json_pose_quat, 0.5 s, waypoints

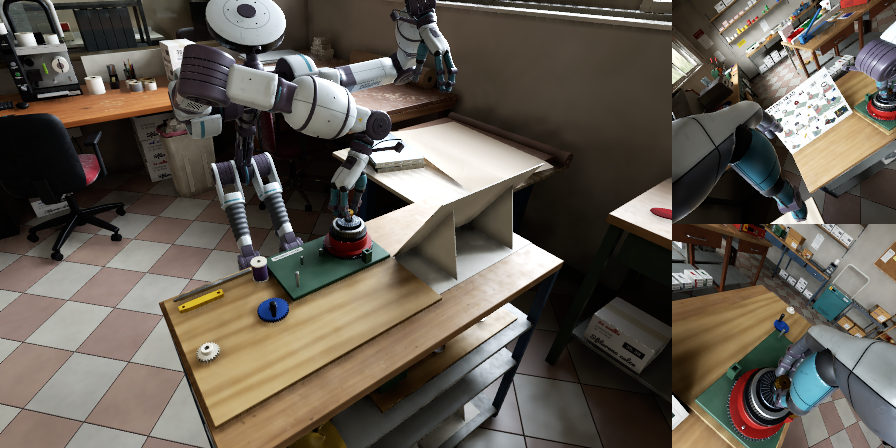R 661 70 152, 1 0 -100, 29 -96 0, 20, tips 21 35 153, 34 75 155, 9 76 155. L 477 484 423, 0 0 -100, -100 0 0, 119, tips 21 14 152, 30 -130 154, 6 -130 154. Base. Camera 1467 -424 746, -72 41 -56, 49 87 0
{"right": {"position": [0.661, 0.070, 0.152], "rotation": [0.001, 0.989, 0.144, 0.005], "gripper": 0.020, "thumb": [0.021, 0.035, 0.153], "index": [0.034, 0.075, 0.155], "middle": [0.009, 0.076, 0.155]}, "left": {"position": [0.477, 0.484, 0.423], "rotation": [0.001, 0.707, -0.707, 0.000], "gripper": 0.119, "thumb": [0.021, 0.014, 0.152], "index": [0.030, -0.130, 0.154], "middle": [0.006, -0.130, 0.154]}, "base": [0.000, 0.000, 0.000]}

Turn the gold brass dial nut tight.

{"right": {"position": [0.660, 0.070, 0.152], "rotation": [0.001, 0.989, 0.146, 0.005], "gripper": 0.030, "thumb": [0.021, 0.030, 0.153], "index": [0.033, 0.081, 0.154], "middle": [0.009, 0.080, 0.155]}, "left": {"position": [0.477, 0.483, 0.423]}}
